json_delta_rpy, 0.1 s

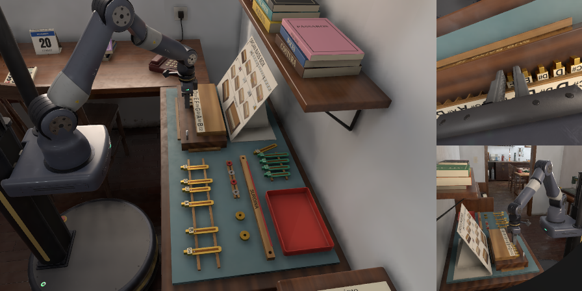R 481 295 69, -1 -1 -100, 0 100 -1, 17. Base. Camera 444 -788 830, 12 72 -68, 99 -13 4

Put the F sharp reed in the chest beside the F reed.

{"arm": {"position": {"x": 0.4, "y": 0.0, "z": 2.2}}}
